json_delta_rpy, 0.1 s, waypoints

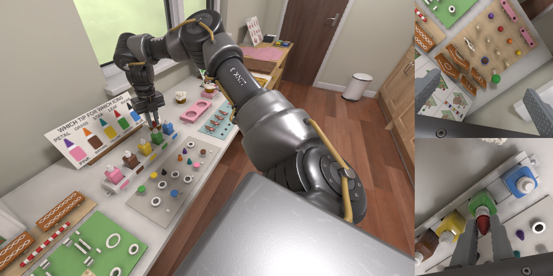R 623 -379 131, 0 0 -100, -24 -97 0, 18. L 421 321 332, 0 0 -100, -72 69 0, 110. Base. Camera 101 -66 553, 45 -59 -67, -79 -61 0

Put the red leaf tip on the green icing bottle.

{"right": {"position": {"x": 1.6, "y": 1.2, "z": -18.0}, "rotation": {"roll": 0.0, "pitch": -0.1, "yaw": 0.0}, "grip": 0.12}, "left": {"position": {"x": 0.6, "y": -0.8, "z": -0.5}, "rotation": {"roll": 0.2, "pitch": -0.1, "yaw": -0.2}}}
